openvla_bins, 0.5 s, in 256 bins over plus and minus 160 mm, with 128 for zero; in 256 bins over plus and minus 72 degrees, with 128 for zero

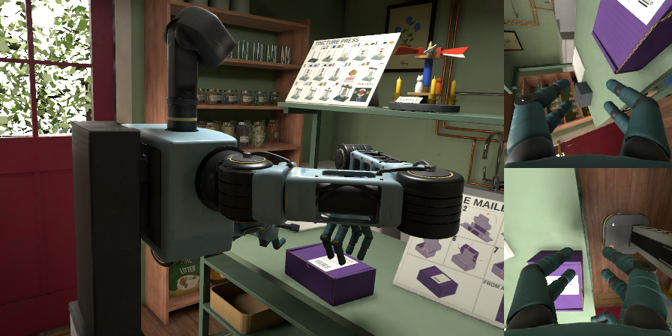R 215 197 937, -4 98 18, -86 6 -51, 39, tips 19 -28 131, 19 28 131, -19 28 131, -19 -28 131. L 74 166 1137, 36 25 90, -21 96 -18, 50, tips 19 33 131, 19 -33 131, -19 -33 131, -19 33 131. Base. Camera 518, 4 -98 -18

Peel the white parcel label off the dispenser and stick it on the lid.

done
